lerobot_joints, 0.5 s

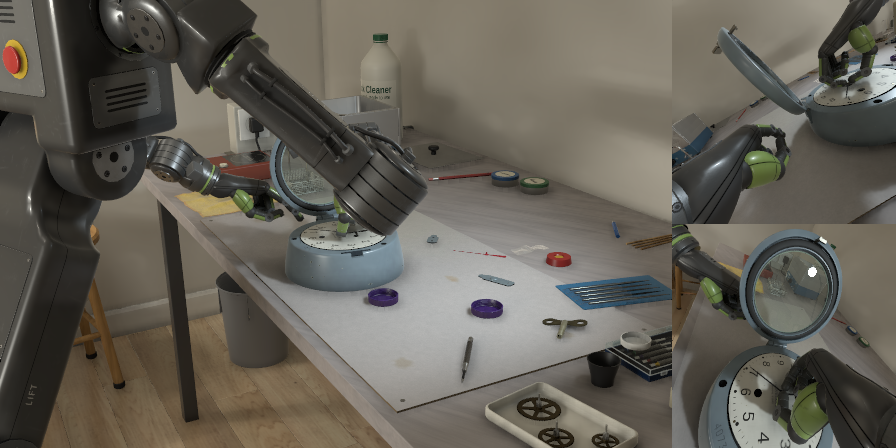R joints 21 46 -45 108 44 -50 19, 430 -151 60, -6 16 -99, 88 48 2, 0, tips 19 37 105, 19 54 107, 7 43 71, -10 41 63, -22 39 57. L joints 38 40 -80 99 2 -24 68, 449 43 26, 15 -34 -93, -83 47 -31, 0, tips 33 -78 94, 29 -110 122, 5 -40 64, -10 -38 59, -22 -37 54. Torso joints 470. Base. Camera -638 -989 554, 74 59 -33, 61 -79 -4
{"right_j1.pos": 21.0, "right_j2.pos": 46.3, "right_j3.pos": -45.5, "right_j4.pos": 108.4, "right_j5.pos": 44.3, "right_j6.pos": -49.8, "right_j7.pos": 19.4, "right_grip.pos": 0, "right_thumb_x.pos": 18.8, "right_thumb_y.pos": 37.4, "right_thumb_z.pos": 105.4, "right_index_x.pos": 18.9, "right_index_y.pos": 54.4, "right_index_z.pos": 107.1, "right_middle_x.pos": 6.7, "right_middle_y.pos": 43.3, "right_middle_z.pos": 71.2, "right_ring_x.pos": -10.3, "right_ring_y.pos": 40.5, "right_ring_z.pos": 63.0, "right_little_x.pos": -21.6, "right_little_y.pos": 39.3, "right_little_z.pos": 56.7, "left_j1.pos": 37.6, "left_j2.pos": 39.9, "left_j3.pos": -80.3, "left_j4.pos": 98.6, "left_j5.pos": 1.6, "left_j6.pos": -24.3, "left_j7.pos": 68.1, "left_grip.pos": 0, "left_thumb_x.pos": 33.2, "left_thumb_y.pos": -77.9, "left_thumb_z.pos": 94.5, "left_index_x.pos": 29.0, "left_index_y.pos": -109.9, "left_index_z.pos": 121.7, "left_middle_x.pos": 5.1, "left_middle_y.pos": -40.3, "left_middle_z.pos": 64.0, "left_ring_x.pos": -10.0, "left_ring_y.pos": -37.6, "left_ring_z.pos": 58.9, "left_little_x.pos": -22.0, "left_little_y.pos": -37.4, "left_little_z.pos": 54.5, "t1.pos": 470.2, "forward.pos": 0.0, "left.pos": 0.0, "turn_left.pos": 0.0}

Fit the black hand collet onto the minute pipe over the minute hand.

{"right_j1.pos": 21.0, "right_j2.pos": 46.2, "right_j3.pos": -45.5, "right_j4.pos": 108.2, "right_j5.pos": 44.3, "right_j6.pos": -49.6, "right_j7.pos": 19.3, "right_grip.pos": 7, "right_thumb_x.pos": 18.0, "right_thumb_y.pos": 31.4, "right_thumb_z.pos": 106.8, "right_index_x.pos": 17.4, "right_index_y.pos": 62.4, "right_index_z.pos": 107.5, "right_middle_x.pos": 5.7, "right_middle_y.pos": 43.7, "right_middle_z.pos": 74.3, "right_ring_x.pos": -10.2, "right_ring_y.pos": 40.0, "right_ring_z.pos": 66.1, "right_little_x.pos": -21.6, "right_little_y.pos": 39.3, "right_little_z.pos": 58.7, "left_j1.pos": 37.6, "left_j2.pos": 39.9, "left_j3.pos": -80.3, "left_j4.pos": 98.6, "left_j5.pos": 1.6, "left_j6.pos": -24.3, "left_j7.pos": 68.1, "left_grip.pos": 0, "left_thumb_x.pos": 33.2, "left_thumb_y.pos": -77.9, "left_thumb_z.pos": 94.4, "left_index_x.pos": 28.9, "left_index_y.pos": -109.9, "left_index_z.pos": 121.7, "left_middle_x.pos": 5.1, "left_middle_y.pos": -39.4, "left_middle_z.pos": 64.8, "left_ring_x.pos": -10.1, "left_ring_y.pos": -37.9, "left_ring_z.pos": 58.5, "left_little_x.pos": -21.6, "left_little_y.pos": -37.4, "left_little_z.pos": 54.9, "t1.pos": 470.2, "forward.pos": 0.0, "left.pos": 0.0, "turn_left.pos": 0.0}
